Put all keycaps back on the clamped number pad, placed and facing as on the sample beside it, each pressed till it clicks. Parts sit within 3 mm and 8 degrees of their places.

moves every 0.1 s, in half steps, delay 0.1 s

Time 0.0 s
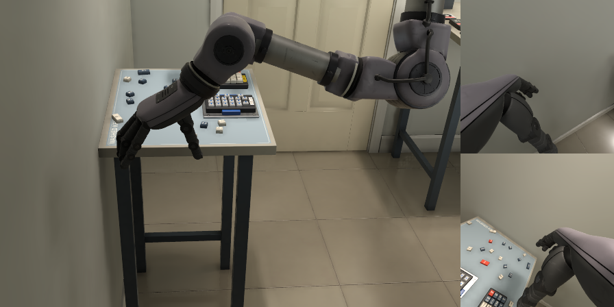C531 R483595642500600500400500490096t515488623i526605624m505606625r484606622l460602603e574544695 L478623451500600500600500509096t515512623i526395624m505394625r484394622l460398603e580592465

hold
Rm500498500
Rm500481499r501490501l500498501
Rm500456485r504458494l505476507
Rm500446462r505437467l511447495
Ri500499500m500461457r503451447l512441467
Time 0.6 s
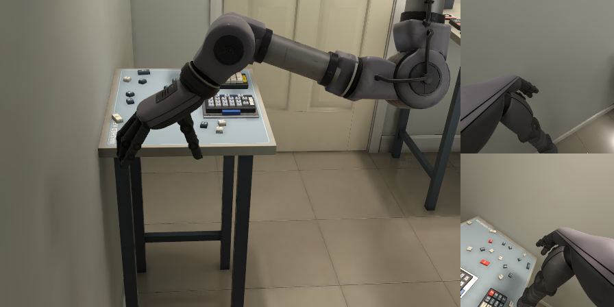C531 R483595642500600500400500491091t515488623i526605624m505582622r486588622l462594607e574544695 L478623451500600500600500509096t515512623i526395624m505394625r484394622l460398603e580592465

Rm500484470r501480455l507464454
Rm500496488l501491467
Ri500501500m500499494r500500493l499502486
Ri500499501m500500496r500500498l500501494
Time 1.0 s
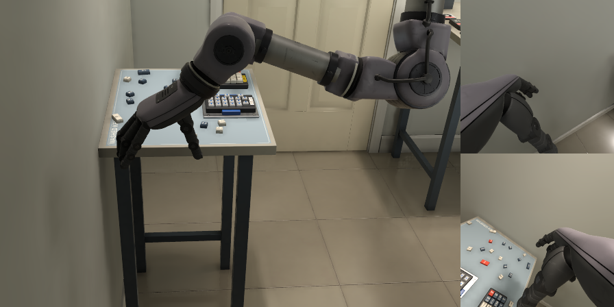C531 R483595642500600500400500491071t515488623i526604625m505544579r489540568l473537566e574544695 L478623451500600500600500509096t515512623i526395624m505394625r484394622l460398603e580592465

R509510500t500503501i499492501e504492503
R521528498t500507501i499488501e516496501
R543552496t500510501i499488500e549534486
R565576495t500511501i499490500e592590452
